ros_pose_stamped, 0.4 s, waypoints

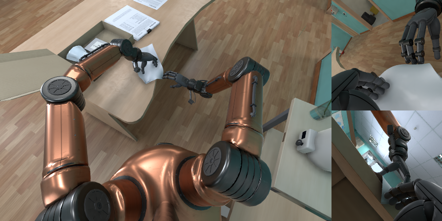R 539 -165 705, 49 66 -57, 33 46 82, 67, tips 12 0 105, 18 80 105, 3 79 105, -10 80 102. L 609 -81 763, 1 -1 -100, -36 93 -2, 66, tips 14 0 105, 18 -79 105, 3 -79 105, -11 -79 102. Camera 39 -17 1401, 43 -12 -90, -26 -97 0
right_pose: {position: {x: 0.5386, y: -0.1647, z: 0.7054}, orientation: {x: 0.275, y: 0.841, z: 0.443, w: 0.145}}
right_gripper: {position: 0.0667}
right_thumb: {thumb_x: 0.0125, thumb_y: 0.0000, thumb_z: 0.1049}
right_index: {index_x: 0.0176, index_y: 0.0799, index_z: 0.1050}
right_middle: {middle_x: 0.0033, middle_y: 0.0787, middle_z: 0.1052}
right_ring: {ring_x: -0.0104, ring_y: 0.0796, ring_z: 0.1017}
left_pose: {position: {x: 0.6090, y: -0.0805, z: 0.7627}, orientation: {x: -0.184, y: 0.983, z: -0.008, w: 0.005}}
left_gripper: {position: 0.0658}
left_thumb: {thumb_x: 0.0138, thumb_y: -0.0004, thumb_z: 0.1048}
left_index: {index_x: 0.0176, index_y: -0.0788, index_z: 0.1053}
left_middle: {middle_x: 0.0035, middle_y: -0.0788, middle_z: 0.1047}
left_ring: {ring_x: -0.0106, ring_y: -0.0792, ring_z: 0.1020}

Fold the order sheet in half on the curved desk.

right_pose: {position: {x: 0.5335, y: -0.1700, z: 0.7087}, orientation: {x: 0.275, y: 0.843, z: 0.440, w: 0.144}}
right_gripper: {position: 0.0648}
right_thumb: {thumb_x: 0.0126, thumb_y: -0.0003, thumb_z: 0.1050}
right_index: {index_x: 0.0176, index_y: 0.0752, index_z: 0.1058}
right_middle: {middle_x: 0.0033, middle_y: 0.0789, middle_z: 0.1049}
right_ring: {ring_x: -0.0104, ring_y: 0.0795, ring_z: 0.1017}
left_pose: {position: {x: 0.6095, y: -0.0789, z: 0.7590}, orientation: {x: -0.183, y: 0.983, z: -0.008, w: 0.005}}
left_gripper: {position: 0.0673}
left_thumb: {thumb_x: 0.0108, thumb_y: 0.0016, thumb_z: 0.1037}
left_index: {index_x: 0.0174, index_y: -0.0785, index_z: 0.1053}
left_middle: {middle_x: 0.0035, middle_y: -0.0788, middle_z: 0.1057}
left_ring: {ring_x: -0.0102, ring_y: -0.0795, ring_z: 0.1019}
